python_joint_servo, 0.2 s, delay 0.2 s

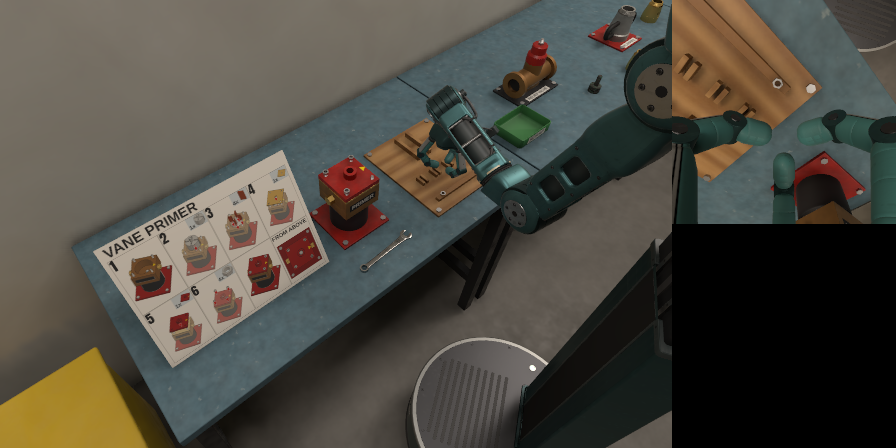R joints 39 12 95 -36 -89 -120, 348 -299 118, 0 1 -100, 25 97 1, 24, tips 0 -20 137, 18 10 136, -18 10 136. Torso joints 805. Base. Camera 288 567 950, 23 -57 -78, -93 -35 -2
arm.servo_j([0.681, 0.215, 1.657, -0.621, -1.547, -2.089])
arm.gripper.move(0.024)
arm.move_thumb(0.000, -0.020, 0.137)
arm.move_index(0.018, 0.010, 0.136)
arm.move_middle(-0.018, 0.010, 0.136)
torso.move(0.805)
base.move(0.000, 0.000, 0.000)

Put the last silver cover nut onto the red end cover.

arm.servo_j([0.710, 0.253, 1.339, -0.684, -1.454, -1.747])
arm.move_thumb(0.000, -0.020, 0.136)
